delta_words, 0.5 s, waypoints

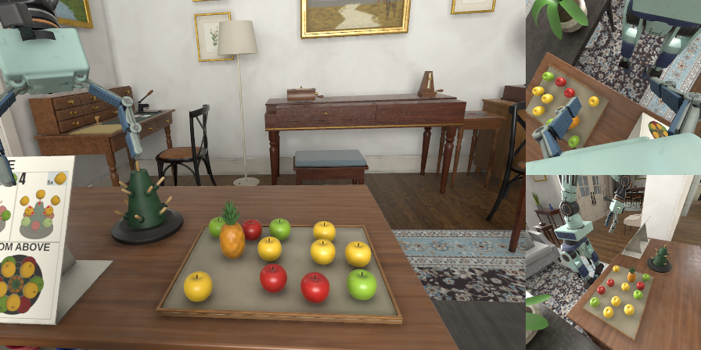R -246 121 406, 29 89 -34, -79 3 -61, 138. Base. Camera 417, -2 33 94, 100 5 0

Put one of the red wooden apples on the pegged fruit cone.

R right 17 up 3 away 114 tipaway 32 cw 24 tipleft 10
